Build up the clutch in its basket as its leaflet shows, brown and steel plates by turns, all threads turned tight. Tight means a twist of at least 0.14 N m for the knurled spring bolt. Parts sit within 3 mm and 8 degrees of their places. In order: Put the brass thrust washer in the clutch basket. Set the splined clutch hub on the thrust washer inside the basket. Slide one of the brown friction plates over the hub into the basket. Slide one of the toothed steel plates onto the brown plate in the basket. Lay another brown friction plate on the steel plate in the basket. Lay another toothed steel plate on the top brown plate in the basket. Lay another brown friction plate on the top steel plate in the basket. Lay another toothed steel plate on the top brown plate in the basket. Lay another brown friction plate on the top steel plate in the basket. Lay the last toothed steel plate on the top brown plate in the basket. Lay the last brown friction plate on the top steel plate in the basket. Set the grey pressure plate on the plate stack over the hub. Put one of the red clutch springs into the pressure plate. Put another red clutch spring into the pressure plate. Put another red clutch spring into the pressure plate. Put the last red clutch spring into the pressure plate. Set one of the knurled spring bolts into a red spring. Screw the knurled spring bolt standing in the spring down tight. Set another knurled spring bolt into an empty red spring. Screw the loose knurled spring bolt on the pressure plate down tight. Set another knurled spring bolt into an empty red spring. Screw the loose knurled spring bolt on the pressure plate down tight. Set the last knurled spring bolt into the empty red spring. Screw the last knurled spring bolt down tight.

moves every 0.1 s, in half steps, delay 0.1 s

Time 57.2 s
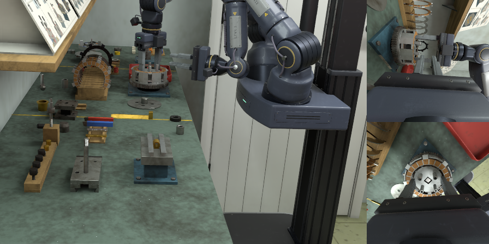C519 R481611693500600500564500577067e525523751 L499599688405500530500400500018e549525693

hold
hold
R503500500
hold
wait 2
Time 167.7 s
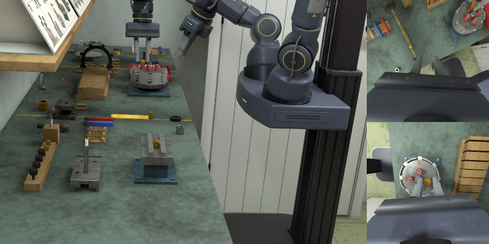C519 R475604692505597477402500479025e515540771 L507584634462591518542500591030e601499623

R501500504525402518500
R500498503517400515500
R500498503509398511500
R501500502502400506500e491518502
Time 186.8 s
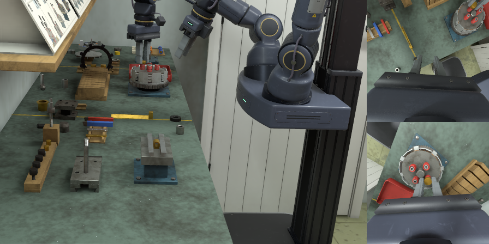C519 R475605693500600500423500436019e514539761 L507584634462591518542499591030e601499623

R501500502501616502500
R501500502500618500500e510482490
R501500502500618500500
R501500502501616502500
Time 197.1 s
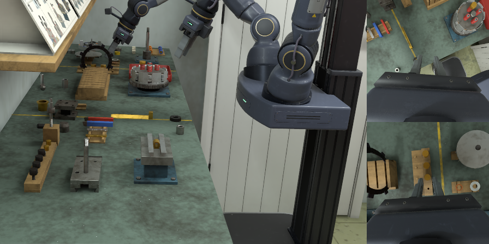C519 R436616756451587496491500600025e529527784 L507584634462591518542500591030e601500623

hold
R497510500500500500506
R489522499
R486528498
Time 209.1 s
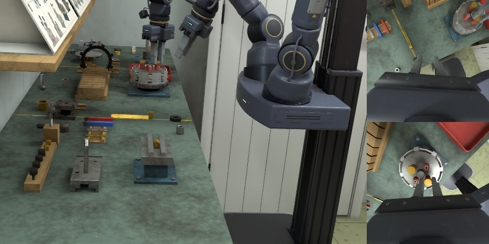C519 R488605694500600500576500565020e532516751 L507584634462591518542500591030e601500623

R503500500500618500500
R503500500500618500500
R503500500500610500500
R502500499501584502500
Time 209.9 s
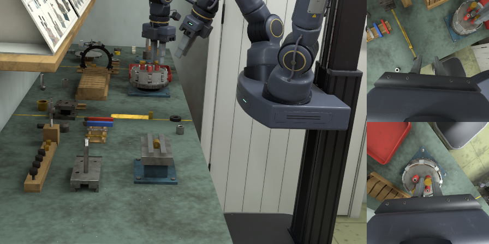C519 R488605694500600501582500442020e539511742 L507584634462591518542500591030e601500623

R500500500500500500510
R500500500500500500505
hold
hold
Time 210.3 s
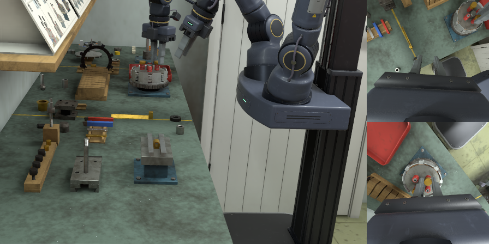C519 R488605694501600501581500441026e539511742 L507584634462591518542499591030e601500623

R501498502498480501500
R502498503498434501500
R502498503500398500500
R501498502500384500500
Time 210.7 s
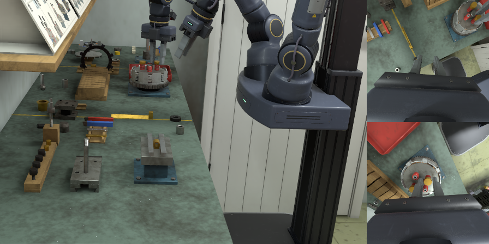C519 R488605694500600500595500470025e538512743 L507584634462591518542499591030e601500623

R503498500500380500500
R503498500500380500500
R501500502500382500500
R501500502500382500500e477520526
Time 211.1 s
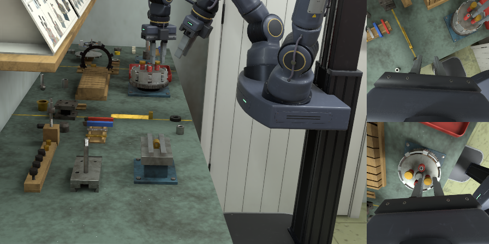C519 R488605694500600500584500555025e534514748 L507584634462591518542499591030e601500623

R502498503500380500500
R501498502500382500500
R503500500502382499500
R501500502502380499500e476524522
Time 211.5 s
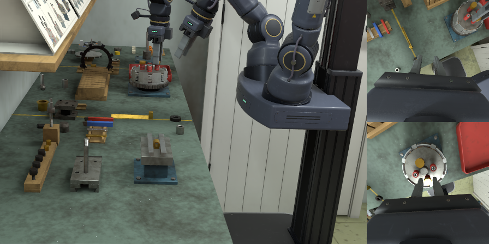C519 R488605694500600500510500599025e530517753 L507584634462591518542499591030e601500623

R501498502499382498500
R501498502499382498500
R501500502500382500500
R503500500500382500500
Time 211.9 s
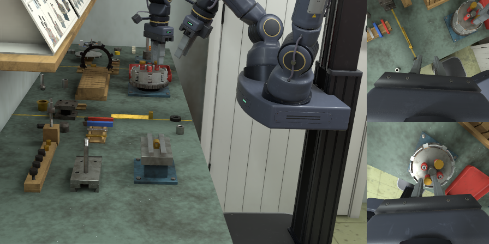C519 R488605694500600500429500571025e526522758 L507584634462591518542499591030e601500623

R503500500500382500500e479526519
R501498502500382500500
R501498502500382500500
R503498500500382500500
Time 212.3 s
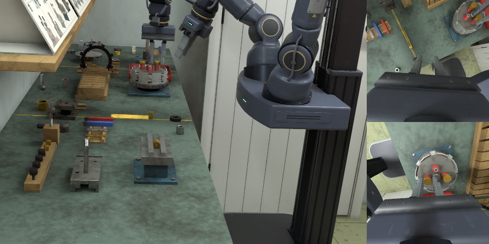C519 R488605694500600500401500489025e522527761 L507584634462591518542499591030e601499623

R501498502500382500500e481530515
R501500502500380500500
R501500502500382500500
R503500500500382500500
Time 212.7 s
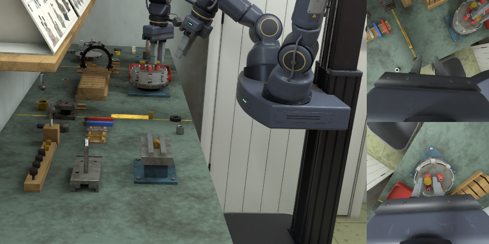C519 R488605694500600501445501416025e518533764 L507584634462591518542499591030e601500623

R503498500500382500500e483530511
R501498502500382500500
R501500502500382500500
R501500502500382500500e488530507
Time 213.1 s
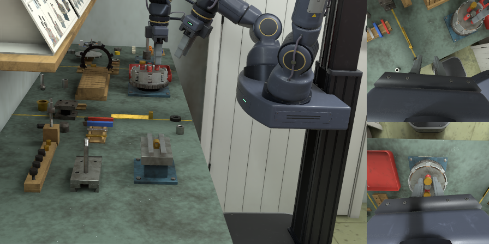C519 R488605694500600501530501405025e515538766 L507584634462591518542499591030e601499623

R503498500500392500500
R501498502500416500500
R501498502500444500500
R503500500500474500500
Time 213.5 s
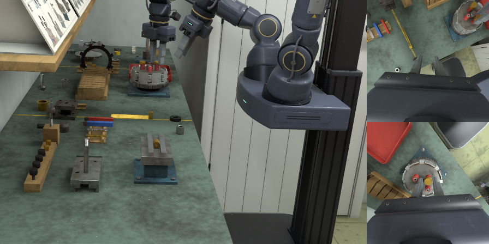C519 R488605694500600501585501447025e513543767 L507584634462591518542500591030e601500623

R503498500500494500500
hold
hold
R501500502500500500476
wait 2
R503498500
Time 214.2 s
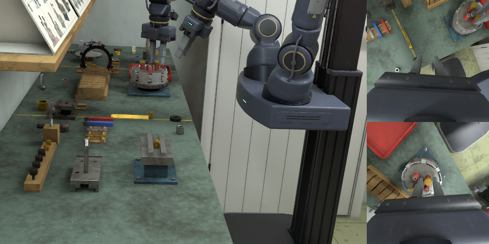C519 R488605694500600501588500453025e513544767 L507584634462591518542499591030e601500623

hold
hold
R501498502500518500500
R501498502500564500500e503492500
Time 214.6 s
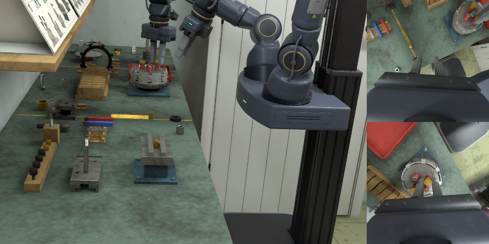C519 R488605694500600501588500453019e513544767 L507584634462591518542499591030e601500623

R501498502498604501500
R501496502498616501500
R501496502500618500500e512476493
R501496502500622500500
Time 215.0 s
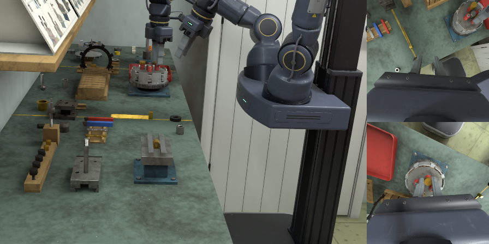C519 R488605694500600500552500415019e515540767 L507584634462591518542499591030e601499623

R501496502501620502500
R501496502501618502500e512474490
R501496502500620503500
R501498502498620501500
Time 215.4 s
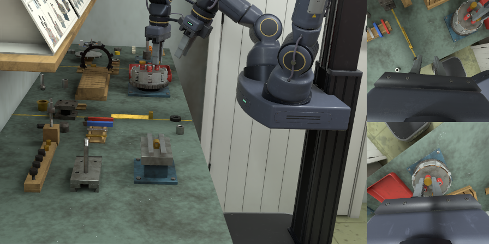C519 R488605694500600500466500406019e518534765 L507584634462591518542499591030e601500623

R501498502500618500500
R501498502500618500500e514478486
R501498502500620503500
R502498503500618503500
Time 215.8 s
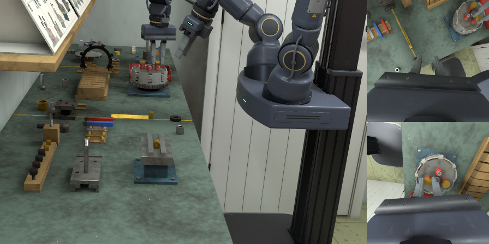C519 R488605694500600500402500479019e521528762 L507584634462591518542499591030e601499623

R502498503500620500500e516478485
R501498502500618500500
R501498502501618502500
R502498503501618502500
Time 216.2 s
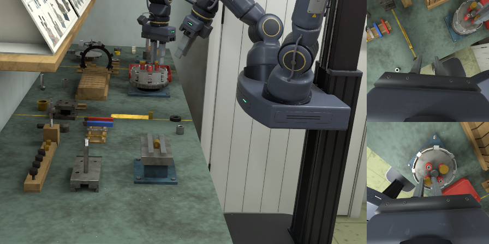C519 R488605694500600500422500563019e525523759 L507584634462591518542499591030e601499623

R502498503501618502500e516482482
R502498503501620502500
R502498503501618502500
R502498503501618502500
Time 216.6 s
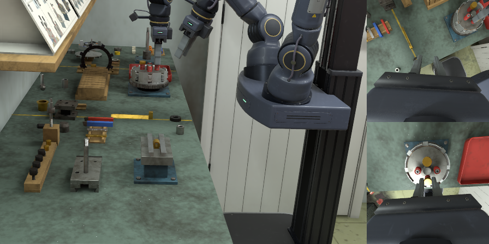C519 R488605694500600500500500600019e529519754 L507584634462591518542499591030e601500623

R504498502500620500500e515486478
R503498500500620500500
R503498500500620500500
R503498500500618500500
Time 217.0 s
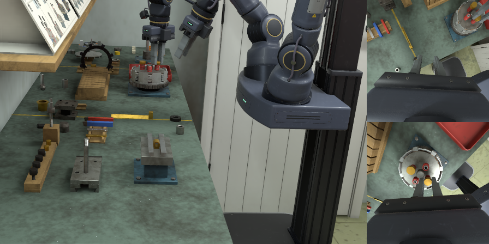C519 R488605694500600500578500563019e533515750 L507584634462591518542499591030e601500623

R503498500500618500500e515490478
R503498500500622500500
R501498502500610500500
R501498502500582500500
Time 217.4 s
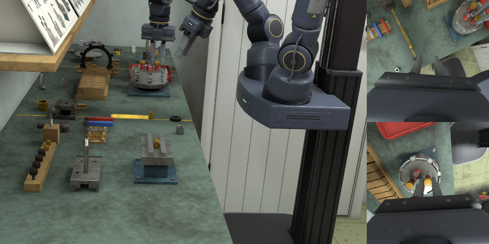C519 R488605694500600500598500479019e537512744 L507584634462591518542499591030e601500623

R501498502500554500500e516492475
R501498502500526500500
hold
R501498502500500500500
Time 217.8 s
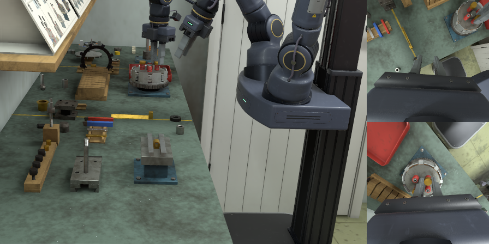C519 R488605694500600500580500440019e540511740 L507584634462591518542499591030e601500623

hold
R501498502500500500510
R501498502500500500505
hold
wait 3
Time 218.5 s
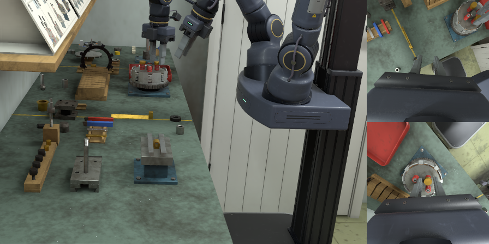C519 R488605694500600501580500440027e540511740 L507584634462591518542499591030e601500623

hold
hold
R503498500500482500500
R503498500500436500500
R502498503500398500500
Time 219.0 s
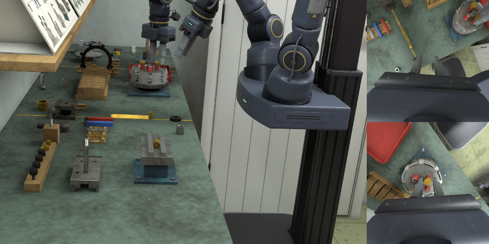C519 R488605694500600501586500450024e540511740 L507584634462591518542499591030e601500623

R501500504500386500500
R501500502500384500500
R503498500500382500500e477516529
R501498502500382500500
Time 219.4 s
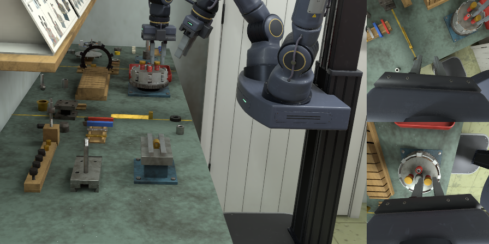C519 R488605694500600501595500532024e537512745 L507584634462591518542499591030e601500623

R501500502499382498500
R501500502502382499500
R501498502502380499500
R503498500500382500500
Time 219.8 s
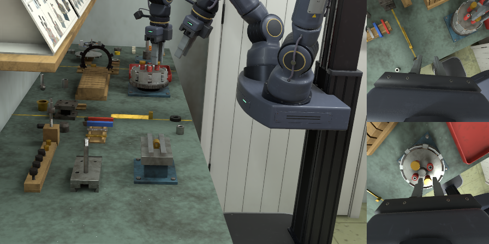C519 R488605694500600501534499594024e532516750 L507584634462591518542499591030e601500623

R502500503500382500500e480520526
R502500503500382500500
R501498502500382500500
R503498500502382499500
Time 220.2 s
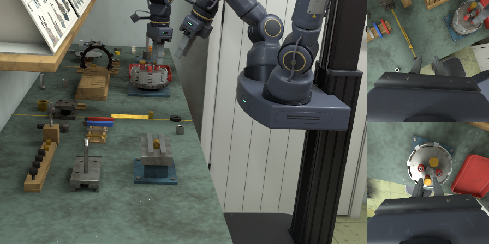C519 R488605694499600500449499586024e528520755 L507584634462591518542499591030e601500623

R503500500502380499500
R501500502500384500500e478526520
R501498502500382500500
R501498502500382500500
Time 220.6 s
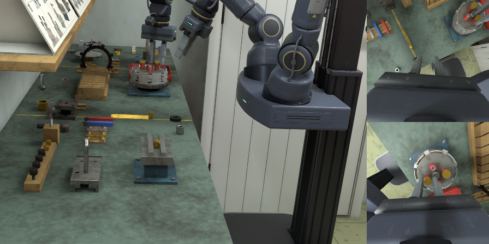C519 R488605694499600500403499525024e525524759 L507584634462591518542499591030e601500623

R503498500500382500500
R503500500502382499500e480530513
R501500502500382500500
R501500502500384500500
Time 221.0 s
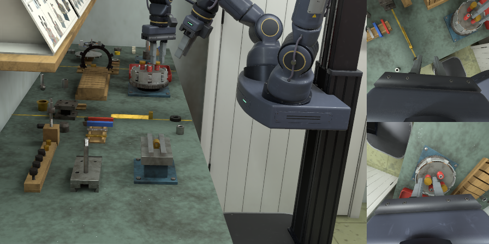C519 R488605694500600500426500433024e521529763 L507584634462591518542499591030e601500623

R503498500500380500500
R503498500500382500500e482530509
R501498502500380500500
R501500502500384500500
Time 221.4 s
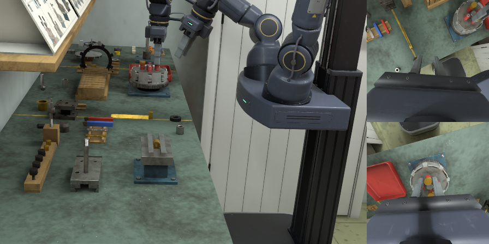C519 R488605694500600500506500400024e517535765 L507584634462591518542499591030e601500623

R501498502500382500500e485530507
R503498500500390500500
R501500502500418500500
R503500500500444500500
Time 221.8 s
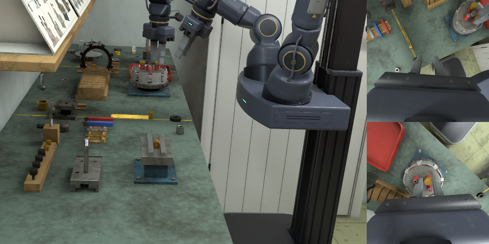C519 R488605694500600500577500436024e514541767 L507584634462591518542499591030e601500623

R503498500500474500500
hold
R501498502
hold
R501500502500500500476
hold
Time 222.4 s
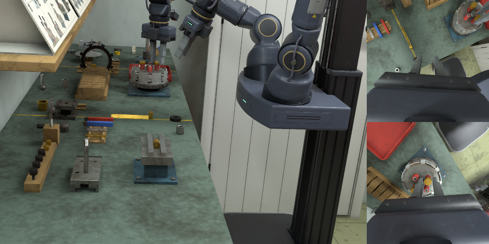C519 R488605694500600500587500451024e514542767 L507584634462591518542499591030e601500623

hold
hold
hold
hold
R501498502500518500500
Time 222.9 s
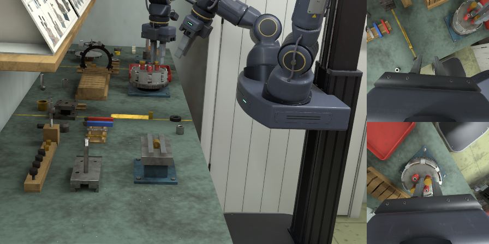C519 R488605694500600500587500451020e514542767 L507584634462591518542499591030e601500623

R501498502500564500500e503492498
R501498502500604500500
R501498502500616500500
R501498502501620502500e512474493
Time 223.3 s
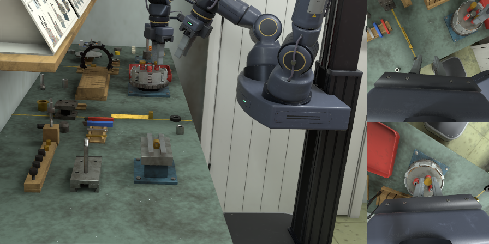C519 R488605694501600500550500414020e515540767 L507584634462591518542499591030e601500623

R501498502501622502500
R501498502501620502500
R500498503501620502500
R500498503500618500500e514478489
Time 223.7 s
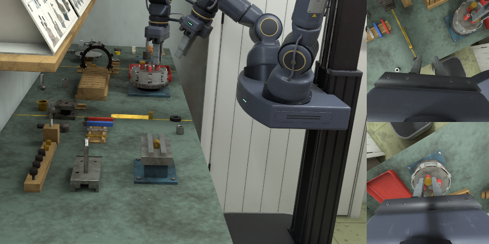C519 R488605694500600500464500407020e518534765 L507584634462591518542499591030e601499623

R500498503500622500500
R500498503501622502500
R500498503503620500500e515476483
R500498503500618500500
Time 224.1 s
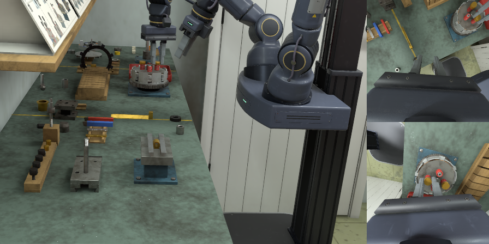C519 R488605694500600500405500470019e522528762 L507584634462591518542499591030e601500623

R502498503500620500500
R502498503501620502500
R502498503502618499500e515482480
R502498503502620499500
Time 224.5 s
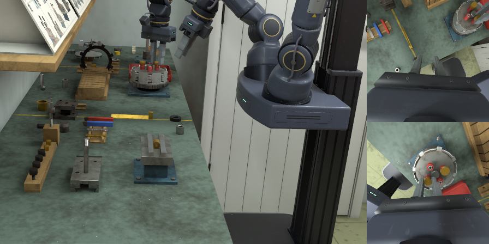C519 R488605694500600500417500555019e525523758 L507584634462591518542499591030e601499623

R502498503500618500500
R502498503500618500500
R502500503500622500500e515484478
R502500503500618500500
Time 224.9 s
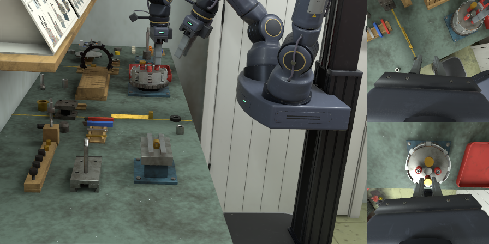C519 R488605694500600500490500600019e529518754 L507584634462591518542499591030e601500623

R501500502500620500500
R501500502500618500500
R501500502501620502500e515488478
R501500502501620502500
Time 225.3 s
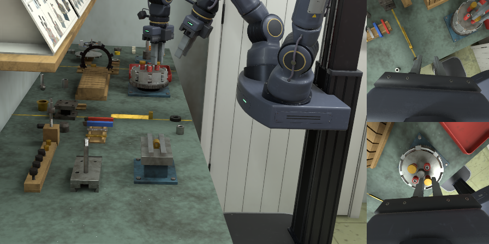C519 R488605694500600500572500569019e533515749 L507584634462591518542499591030e601500623

R501500502500616500500
R501500502500618500500
R501500502500618500500
R501500502500612500500
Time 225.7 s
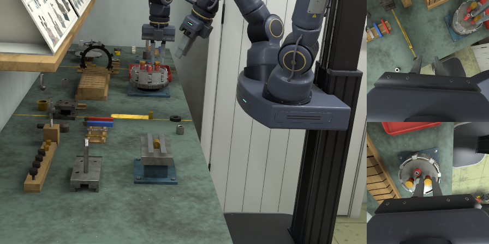C519 R488605694500600500599500489019e537512744 L507584634462591518542499591030e601500623

R501500502500586500500
R501500502501556502500e516494475
R501498502501528502500
hold
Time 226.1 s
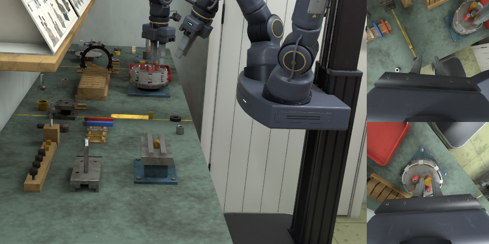C519 R488606694500600500579500439020e541510738 L507584634462591518542499591030e601500623

hold
R501498502500500500510
R501498502500500500505
hold
hold
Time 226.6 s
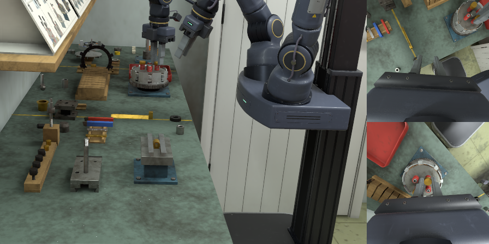C519 R488606694500600501578500438025e541510738 L507584634462591518542499591030e601500623

R501500502500486500500
R501500502500452500500
R502498503500422500500
R502498503500410500500
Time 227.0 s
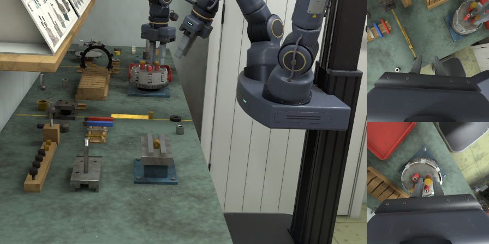C519 R488606694500600501591500458024e541511738 L507584634462591518542499591030e601500623

R503498500500416500500
R501498502500436500500
R501498502498460501500
R503500500497480500500
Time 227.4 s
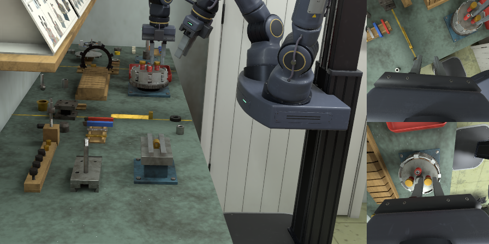C519 R488605694500600501599500511024e538512742 L507584634462591518542499591030e601500623

hold
hold
R501498502
R501498502500502500476
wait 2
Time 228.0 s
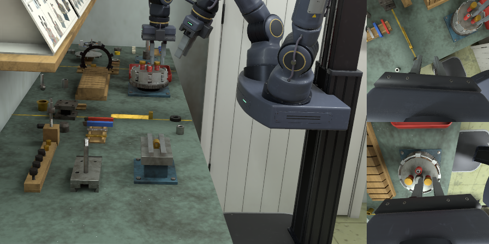C519 R488605694500600500599500516024e538512743 L507584634462591518542499591030e601500623

hold
hold
hold
R501498502501508502500
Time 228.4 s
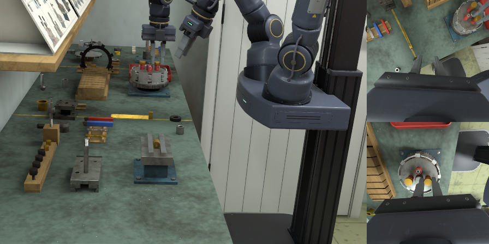C519 R488606694500600500599500516020e538512743 L507584634462591518542499591030e601500623

R501498502501528502500
R501498502500544500500
R501496502500550500500
R501496502500554500500
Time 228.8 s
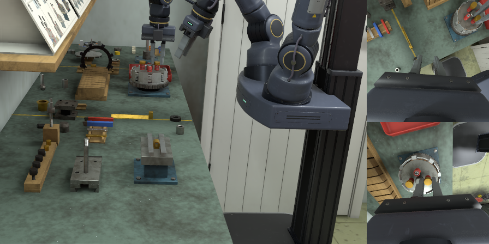C519 R488606694500600501600500494020e539511741 L507584634462591518542499591030e601500623

R501496502500556500500
R501496502500552500500e504498492
R501498502500552500500
R501498502500548500500e512496480
